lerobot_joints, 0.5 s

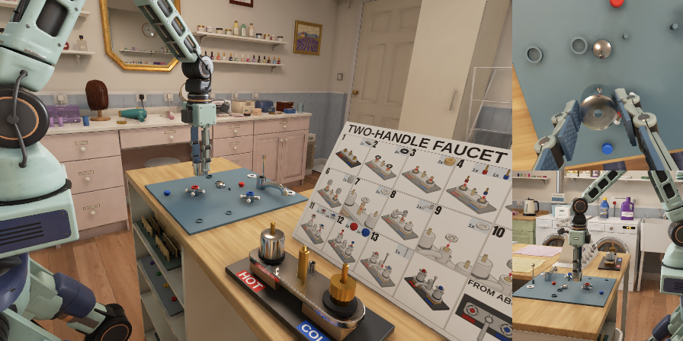R joints -7 22 11 113 -6 45 16, 452 124 97, 1 0 -100, 9 -100 0, 44. Torso joints 324. Base. Camera 90 -685 362, 55 77 -31, 82 -57 3
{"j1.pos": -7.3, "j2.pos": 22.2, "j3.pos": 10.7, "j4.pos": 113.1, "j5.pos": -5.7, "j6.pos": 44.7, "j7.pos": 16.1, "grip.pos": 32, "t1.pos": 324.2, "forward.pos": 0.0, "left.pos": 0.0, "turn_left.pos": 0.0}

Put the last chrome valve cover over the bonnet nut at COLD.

{"j1.pos": 6.8, "j2.pos": 16.3, "j3.pos": 7.6, "j4.pos": 117.4, "j5.pos": -3.1, "j6.pos": 46.2, "j7.pos": -2.5, "grip.pos": 25, "t1.pos": 324.2, "forward.pos": 0.0, "left.pos": -0.1, "turn_left.pos": 0.0}
